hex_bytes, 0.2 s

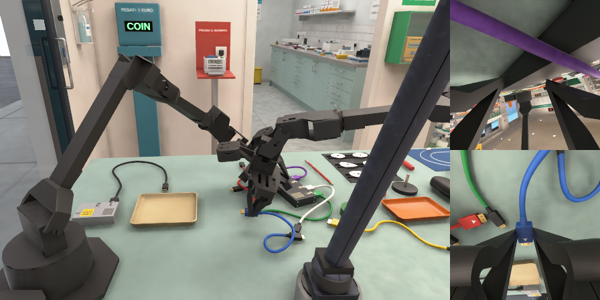R 64 378 566, -27 96 6, -11 3 -99, 19. L 163 396 725, 77 56 -30, 52 -27 81, 56. Camera 426, 1 38 92, 100 -1 0

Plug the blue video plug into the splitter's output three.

8DF74A6307CA7ED76CC778048028008008008002D2
